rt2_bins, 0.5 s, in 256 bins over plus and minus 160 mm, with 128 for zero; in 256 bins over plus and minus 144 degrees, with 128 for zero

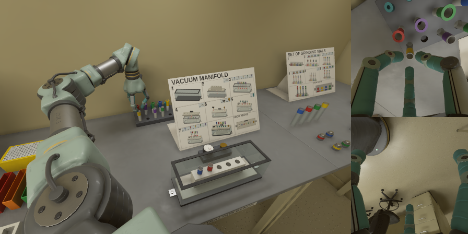R 332 -429 335, 0 0 -100, 14 -99 0, 142, tips 0 -84 145, 73 42 146, -72 42 146. L 330 678 105, 0 0 -100, 97 -25 0, 25, tips 0 20 147, 17 -10 147, -18 -10 146. Base. Head 51 36. Camera 78 69 511, 50 63 -59, 78 -62 0

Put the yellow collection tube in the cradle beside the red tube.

0 128 128 128 128 128 128 0 128 128 128 128 128 128 128 128 128 128 127 114 128 128 128 211 128 128 128 128 128 128 128 128 128 128 128 128 128 128
